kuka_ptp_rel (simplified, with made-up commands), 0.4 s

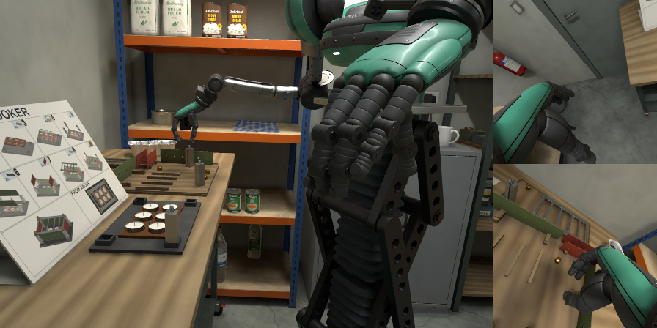R joints -35 24 43 113 28 -62 20, 256 -572 985, 0 0 -100, 73 -68 0, 27, tips 15 26 125, 24 68 125, 7 69 125, -10 40 67, -21 39 60. L joints -13 48 15 130 42 -79 20, 392 337 1113, 0 1 -100, -100 1 0, 96, tips 15 12 123, 21 -106 124, 4 -106 125, -13 -107 122, -28 -104 102. Torso joints 462. Base. Camera 639 547 1191, -48 -85 -24, -87 48 3

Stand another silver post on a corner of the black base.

R: PTP_REL {A1 2.48, A2 -0.78, A3 3.67, A4 -7.18, A5 -4.20, A6 0.44, A7 4.33}
R: GRIP(27.9)
L: PTP_REL {A1 -0.06, A2 -0.02, A3 0.09, A4 -0.05, A5 0.06, A6 0.05, A7 -0.08}
